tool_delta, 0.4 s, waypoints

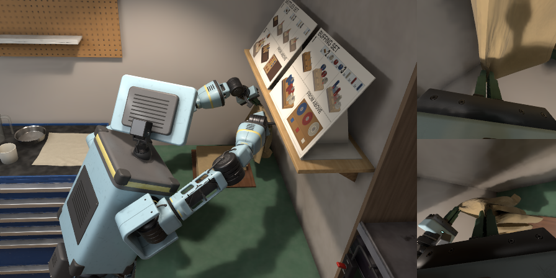R 311 908 1478, 34 53 78, 28 73 -62, 4. L 295 901 1693, 64 63 44, -75 63 18, 5. Base. Camera 1241, 2 56 83, 100 -4 0

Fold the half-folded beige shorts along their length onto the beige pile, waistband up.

R495511510499502498498 L505507512501499500502 B500500500
